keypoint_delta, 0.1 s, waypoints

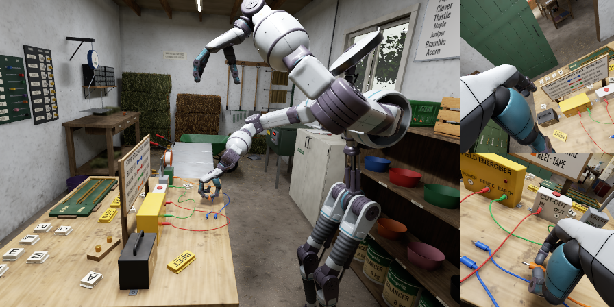R -83 606 1268, 2 97 -23, -99 0 -11, 0, tips 24 39 133, 28 65 136, 9 54 86. L -46 -13 950, 0 100 0, 97 0 23, 119, tips 21 14 152, 30 -130 154, 6 -130 154. Base. Camera 643, 2 26 96, 100 -6 0

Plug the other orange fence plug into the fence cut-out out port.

R489492498480501496481501510t501515494i503485490m500500500 L499501500500500500500500500 B500500500
